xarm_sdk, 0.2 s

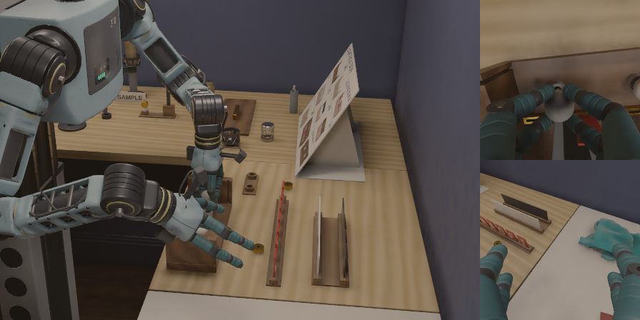R 451 -323 227, 67 47 -57, 57 -82 0, 112, tips 19 -66 131, 19 66 131, -19 66 131, -19 -66 131. L 325 64 80, 0 1 -100, -3 -100 -1, 7, tips 19 10 130, 19 -13 130, -19 -14 130, -19 12 130. Base. Camera 669 -1361 895, -17 88 -44, 98 19 1
right.set_servo_cartesian([451.0, -322.7, 227.3, -179.9, -55.1, 34.8])
right.set_gripper_position(850)
right.move_thumb(18.6, -65.9, 131.1)
right.move_index(18.6, 65.8, 131.2)
right.move_middle(-18.6, 65.8, 131.2)
right.move_ring(-18.6, -65.8, 131.2)
left.set_servo_cartesian([324.5, 64.2, 79.8, -179.7, 0.1, -1.6])
left.set_gripper_position(55)
left.move_thumb(19.3, 10.4, 130.4)
left.move_index(18.6, -13.1, 130.1)
left.move_middle(-18.6, -14.4, 130.1)
left.move_ring(-18.6, 12.4, 130.3)
base.move(0.0, 0.0, 0.0)

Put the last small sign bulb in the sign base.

right.set_servo_cartesian([451.0, -322.6, 227.3, -179.8, -55.1, 34.7])
right.move_thumb(18.6, -65.8, 131.2)
right.move_index(18.6, 65.7, 131.2)
right.move_middle(-18.6, 65.7, 131.2)
right.move_ring(-18.6, -65.7, 131.2)
left.set_servo_cartesian([323.8, 65.6, 79.1, -179.7, 0.2, -1.6])
left.set_gripper_position(0)
left.move_thumb(19.1, 6.5, 128.8)
left.move_index(18.6, -6.1, 127.2)
left.move_middle(-18.6, -6.7, 127.3)
left.move_ring(-18.6, 5.1, 127.4)
